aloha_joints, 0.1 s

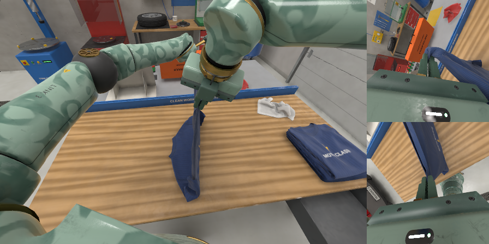R joints 114 10 -92 102 -109 88 68, 392 72 1334, 27 24 -93, 4 -97 -24, 3. L joints 92 17 -97 48 -146 44 -19, 781 183 1295, 89 1 -46, -42 -40 -82, 4. Torso joints 530. Base. Head 17 46. Camera 98 24 1570, 67 21 -72, 30 -96 0
[1.606, 0.294, -1.700, 0.843, -2.550, 0.769, -0.334, 0.04, 1.994, 0.173, -1.613, 1.784, -1.911, 1.529, 1.188, 0.03, 0.530, 0.000, 0.000, 0.000, 0.300, 0.799]

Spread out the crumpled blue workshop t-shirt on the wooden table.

[1.610, 0.304, -1.682, 0.865, -2.576, 0.788, -0.336, 0.02, 2.003, 0.174, -1.602, 1.787, -1.910, 1.540, 1.185, 0.00, 0.508, 0.000, 0.000, 0.000, 0.303, 0.799]
